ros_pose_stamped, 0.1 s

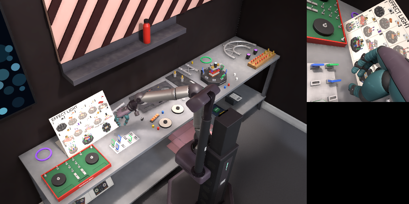R 468 351 178, 4 7 -100, 53 84 8, 20, tips 15 29 124, 24 64 125, 6 64 125, -10 40 66, -21 39 60. Base. Camera -718 1049 1588, 58 -47 -67, -64 -77 -1
pose: {position: {x: 0.4681, y: 0.3513, z: 0.1780}, orientation: {x: 0.279, y: 0.960, z: 0.039, w: 0.009}}
gripper: {position: 0.0198}
thumb: {thumb_x: 0.0153, thumb_y: 0.0295, thumb_z: 0.1242}
index: {index_x: 0.0235, index_y: 0.0642, index_z: 0.1253}
middle: {middle_x: 0.0062, middle_y: 0.0644, middle_z: 0.1253}
ring: {ring_x: -0.0099, ring_y: 0.0400, ring_z: 0.0658}
little: {little_x: -0.0215, little_y: 0.0391, little_z: 0.0596}
base: {forward: 0.0000, left: 0.0000, turn_left: 0.000}

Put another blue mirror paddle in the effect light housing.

pose: {position: {x: 0.4737, y: 0.3579, z: 0.1433}, orientation: {x: 0.116, y: 0.989, z: 0.092, w: 0.011}}
thumb: {thumb_x: 0.0154, thumb_y: 0.0296, thumb_z: 0.1242}
middle: {middle_x: 0.0062, middle_y: 0.0644, middle_z: 0.1251}
ring: {ring_x: -0.0099, ring_y: 0.0400, ring_z: 0.0659}
little: {little_x: -0.0211, little_y: 0.0392, little_z: 0.0591}
base: {forward: 0.0000, left: 0.0001, turn_left: 0.000}
